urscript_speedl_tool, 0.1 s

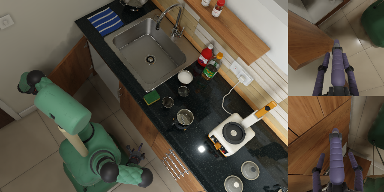R 102 1957 395, 28 71 65, -27 71 -65, 84. L -587 1833 794, 44 86 26, 52 -1 -85, 42. Camera 2508, 6 92 39, 100 -7 0

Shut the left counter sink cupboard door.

speedl(in_tool([0.000, 0.000, 0.000, 0.00, 0.00, 0.00]), a=5) # right
rq_move(45) # right
speedl(in_tool([-0.071, -0.163, -0.127, -0.14, 0.22, 0.26]), a=5) # left
rq_move(150) # left
